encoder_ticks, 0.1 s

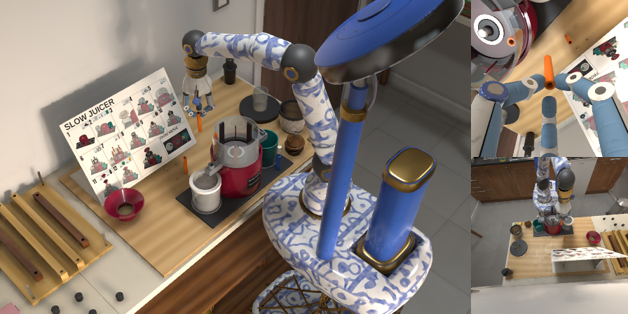R joints -31 15 -18 92 5 73 -4, 485 126 296, 1 1 -100, 96 27 1, 17, tips 0 -13 146, 12 7 147, -19 11 146. Torso joints 589. Base. Camera -516 971 1433, 49 -50 -72, -71 -71 0
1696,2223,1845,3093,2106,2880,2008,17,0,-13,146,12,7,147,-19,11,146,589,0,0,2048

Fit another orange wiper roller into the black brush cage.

1714,2164,1834,3092,2087,2941,1983,2,0,-10,144,8,3,145,-19,11,146,589,0,0,2048
